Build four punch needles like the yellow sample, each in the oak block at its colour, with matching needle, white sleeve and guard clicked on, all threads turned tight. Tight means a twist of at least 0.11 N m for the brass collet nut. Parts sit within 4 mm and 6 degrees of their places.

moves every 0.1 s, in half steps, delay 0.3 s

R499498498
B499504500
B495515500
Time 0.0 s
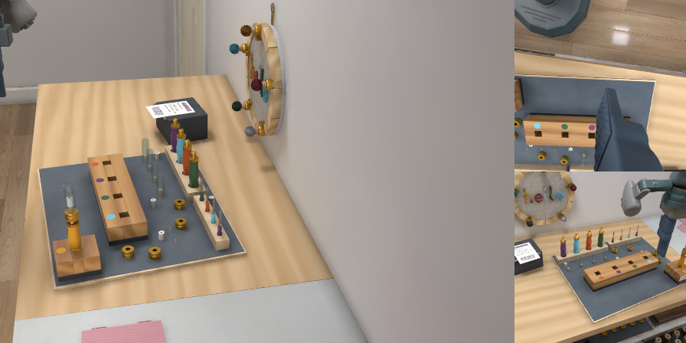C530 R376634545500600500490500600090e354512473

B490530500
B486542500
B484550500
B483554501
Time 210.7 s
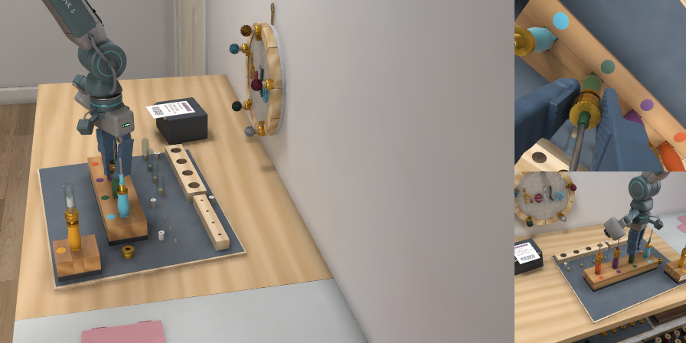C530 R432676544501600499442501582021e385533515

R507500498504616501500
R506500493504616499500
R506500493502618499500
R505500491502618499500
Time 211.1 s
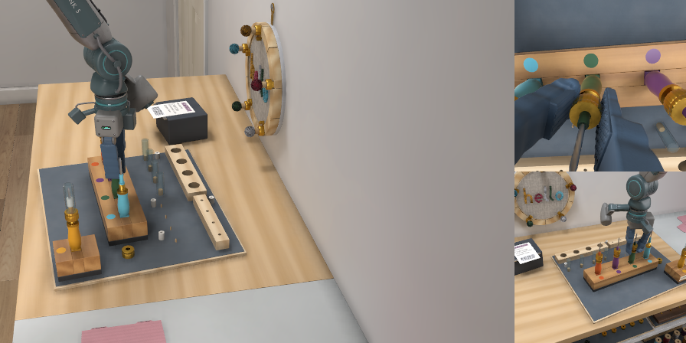C530 R434676544500600499523501597021e386534516

R499500489502620501500
R496500491500618500500
R496500493500620500500
R495500494500618500500
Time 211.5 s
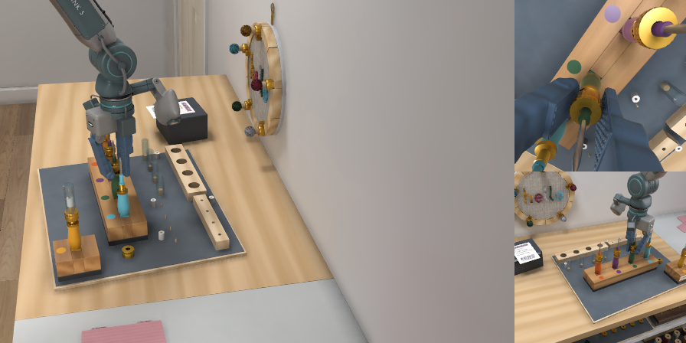C530 R437676542500600500588500548022e387534514

R495500496501614498500
R496500499501598498500
R498500499500570500500
R503500503500544500500
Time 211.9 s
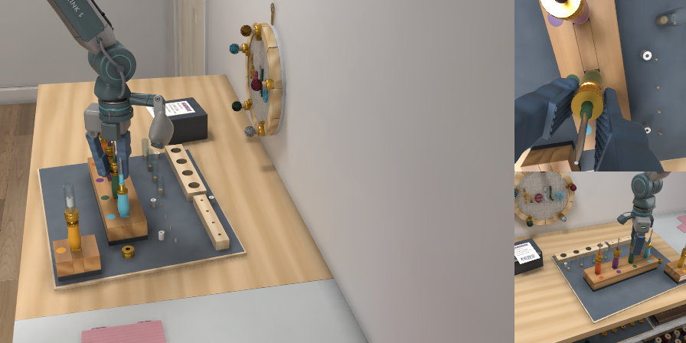C530 R436676539499600500594501467022e387534513

R507500506
hold
hold
hold
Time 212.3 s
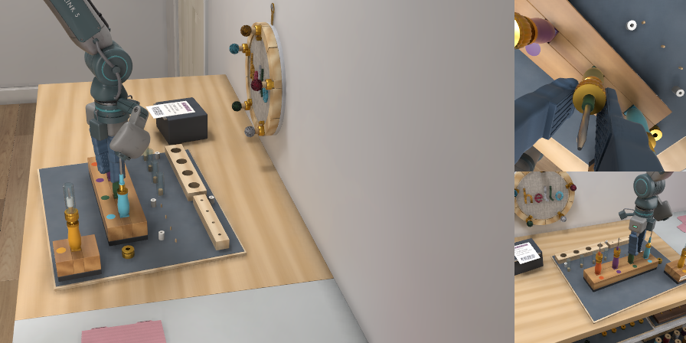C530 R434676538498600500572501431021e387533512

hold
R509500505499504496513
hold
hold
hold
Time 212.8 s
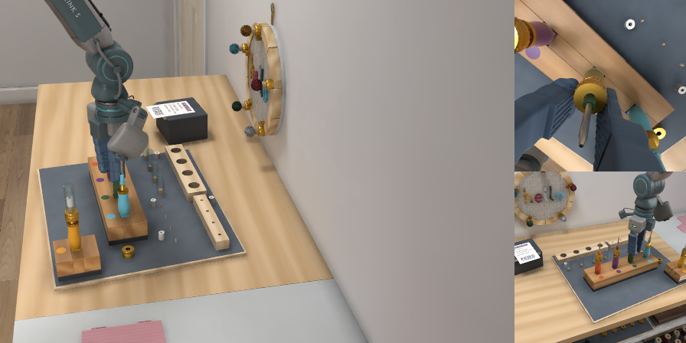C530 R434676538498600500571501430021e387533513

hold
R494496498
R495490496
R499484496
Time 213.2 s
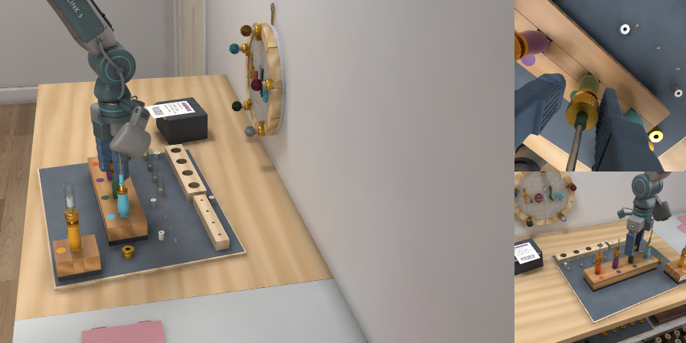C530 R436677539499600499571500429034e388534513

R502470494
R502450494
R501430496
R499414498
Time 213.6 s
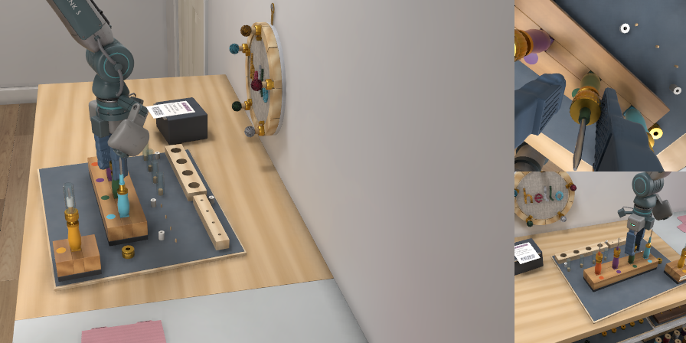C530 R436673539500600499570500429034e386532512

R499410498500498500500
R500416494
R504432485499494502500
R510450472499486502500
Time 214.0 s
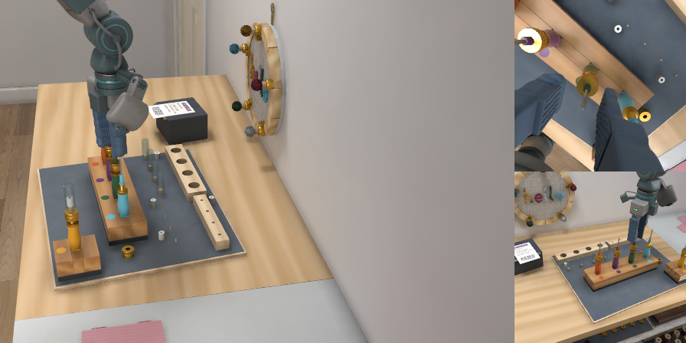C530 R436659539500600500570500429034e379526508

R515472454500476500500
R520490437500466500500
R523508430500456500500
R525522428500448500500
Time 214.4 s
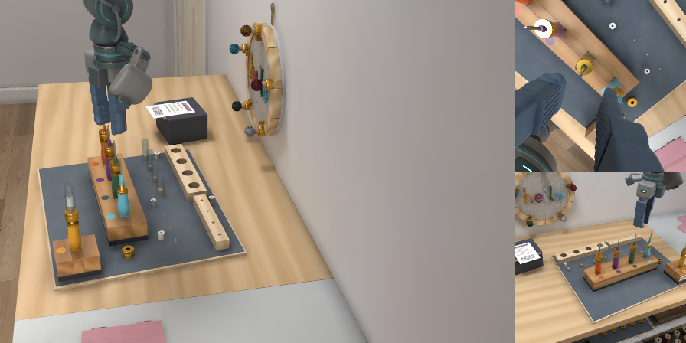C530 R438646533500600500578500437034e372520501

R521534435500440500500
R518546445500436500500
R515556454499434498500
R511564464499434498500
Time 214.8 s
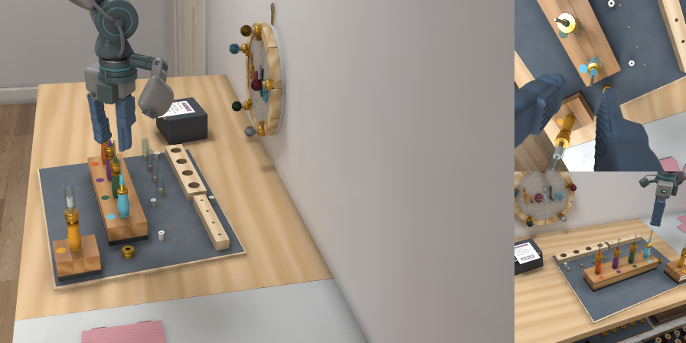C530 R443649520499600500594501465034e375520497

R506570473499434498500
R506572479501436498500
R504574485500442500500
R503574488500448500500
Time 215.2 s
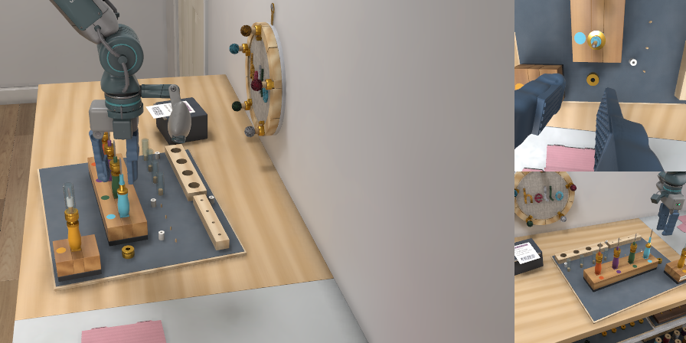C530 R446664510500600500598500520034e386527495

R500572492501456498500
R500564494501468498500
R499554496501480498500
R499542498500488500500
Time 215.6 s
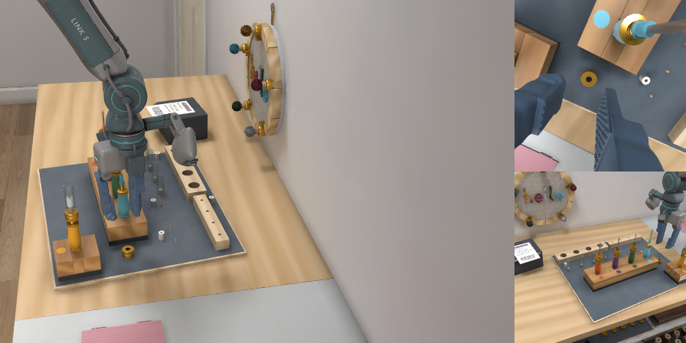C530 R448681508500600500583500556034e397536496

R499530498500494500500
R499520498
R498512499
hold
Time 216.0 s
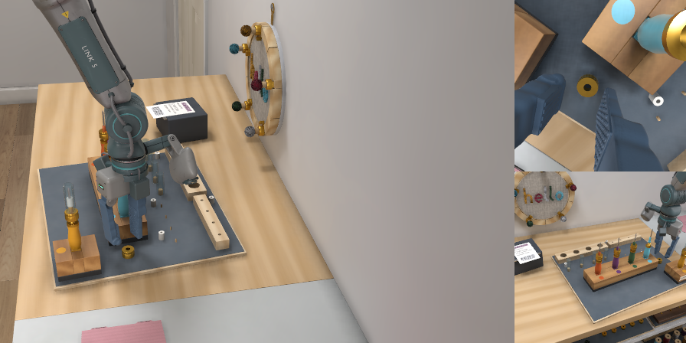C530 R448690507499600500576501565034e402542497

R498498499
hold
hold
R498502499
R498506499
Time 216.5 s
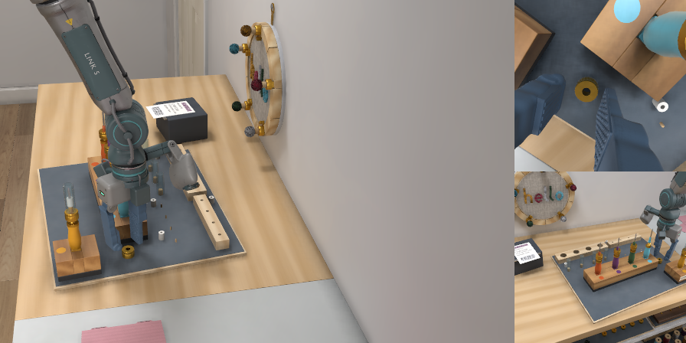C530 R448693507500600500576500565034e404544497

R498514499
R498522499
R496524499
R497520497
R497512497
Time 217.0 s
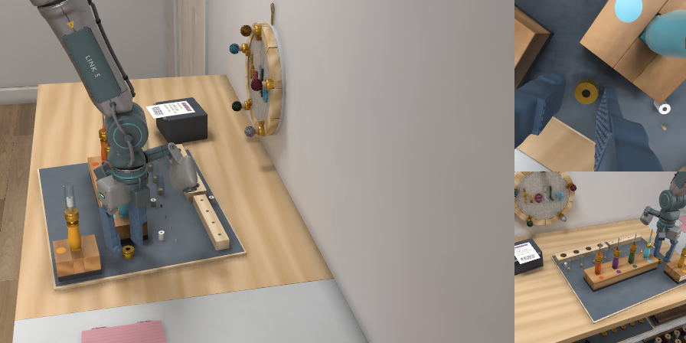C530 R448695507500600500576500565034e405545497

R497506497
hold
hold
R498498499
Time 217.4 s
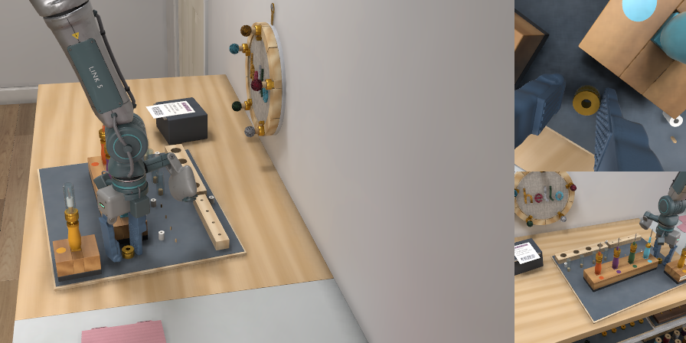C530 R447700507500600500576500565034e408549498

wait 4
R498500501
hold
hold
R500500500500500500466
hold
hold
hold
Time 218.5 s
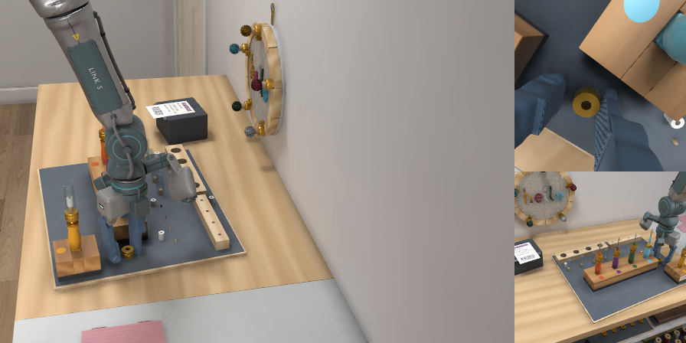C530 R447700507500600500576500565034e408549498

R498494499
R498486499
R498468499501496498500
R498446499501492498500
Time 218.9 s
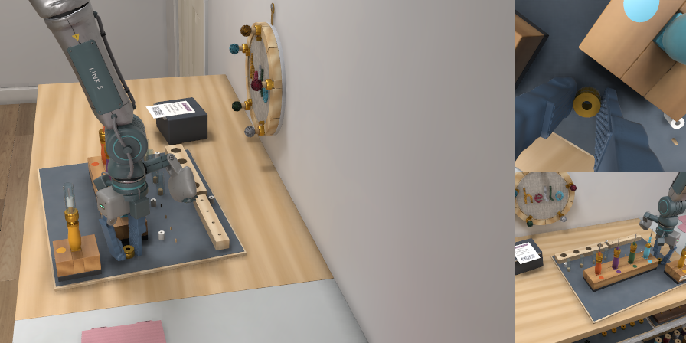C530 R447700507500600500576500565024e408549498

R498430501500480500500
R498420501499460502500
R498418501499442502500
R496422501500432500500
